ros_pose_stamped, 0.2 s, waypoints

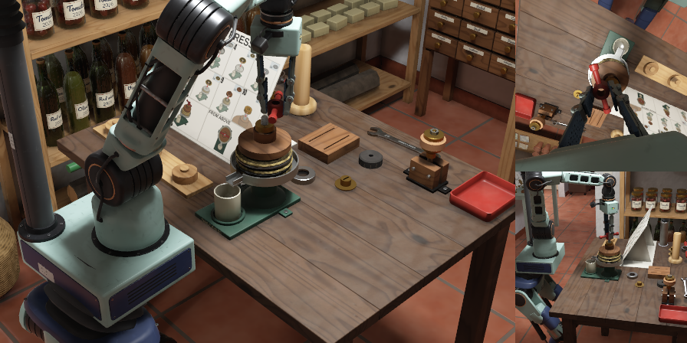R 399 -40 264, 1 0 -100, -56 83 0, 33. Base. Camera -675 -991 1059, 61 57 -56, 68 -73 0
pose: {position: {x: 0.3993, y: -0.0399, z: 0.2642}, orientation: {x: -0.294, y: 0.956, z: -0.001, w: 0.003}}
gripper: {position: 0.0329}
base: {forward: 0.0000, left: 0.0000, turn_left: 0.000}

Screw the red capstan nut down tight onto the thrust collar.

pose: {position: {x: 0.3970, y: -0.0163, z: 0.2667}, orientation: {x: -0.262, y: 0.965, z: 0.003, w: 0.004}}
gripper: {position: 0.0226}
base: {forward: -0.0002, left: 0.0000, turn_left: 0.000}
